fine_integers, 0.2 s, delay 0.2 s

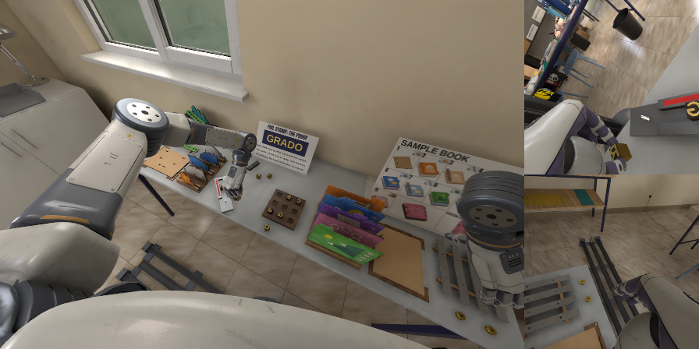R 298 -431 1007, 30 -27 -92, -86 -49 -14, 96, tips 15 -12 123, 21 106 124, 4 106 125, -13 107 122, -28 104 102. L 492 176 829, -13 -23 -96, 88 -48 0, 7, tips 15 -31 125, 15 -61 126, 7 -45 63, -10 -43 56, -22 -41 51. Base. Head 10 50. Camera 126 13 1425, 63 11 -77, 17 -99 0
29838,-43140,100712,25714,-15458,6152,9600,1493,-1203,12306,2112,10564,12424,394,10632,12533,-1256,10668,12163,-2813,10436,10223,49173,17606,82851,25677,15290,-3503,673,1516,-3123,12451,1534,-6129,12564,687,-4463,6333,-1020,-4316,5634,-2159,-4150,5135,0,0,0,1663,8745

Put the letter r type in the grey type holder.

29836,-43145,100708,25716,-15455,6155,9600,1492,-1200,12307,2112,10562,12425,393,10631,12533,-1256,10666,12164,-2813,10435,10224,51366,21903,82850,28027,11373,-3727,0,1518,-3891,12272,1635,-5323,12364,676,-4446,6328,-1030,-4353,5582,-2085,-4058,5204,-5,-5,-2,1637,8746
